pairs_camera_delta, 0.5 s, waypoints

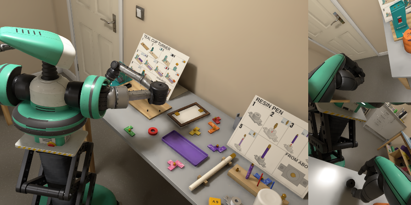R -303 -19 1654, -6 79 61, -90 22 -37, 23, tips 15 20 124, 15 74 125, 6 43 74, -10 40 66, -22 40 60. L -555 -225 1691, -6 78 62, -36 56 -75, 0, tips 14 -45 124, 21 -54 126, 4 -53 125, -13 -51 122, -27 -53 109. Base. Camera 1068, 6 -79 -61

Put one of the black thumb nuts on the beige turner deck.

R: position x=-5 y=+31 z=+29 rotation rx=-0.2 ry=+2.8 rz=+2.1 grip=+1 thumb thumb_x=+0 thumb_y=+0 thumb_z=+0 index index_x=+0 index_y=+0 index_z=+0 middle middle_x=+0 middle_y=+0 middle_z=-1 ring ring_x=+0 ring_y=+0 ring_z=+0 little little_x=+0 little_y=+0 little_z=+0 | L: position x=+1 y=+0 z=+0 rotation rx=-0.1 ry=-0.2 rz=+0.0 thumb thumb_x=+1 thumb_y=-3 thumb_z=+0 index index_x=+0 index_y=+2 index_z=-1 middle middle_x=+0 middle_y=+1 middle_z=-1 ring ring_x=+0 ring_y=+0 ring_z=+0 little little_x=+0 little_y=+0 little_z=+0 | base forward=+0 left=+0 turn_left=+0.0
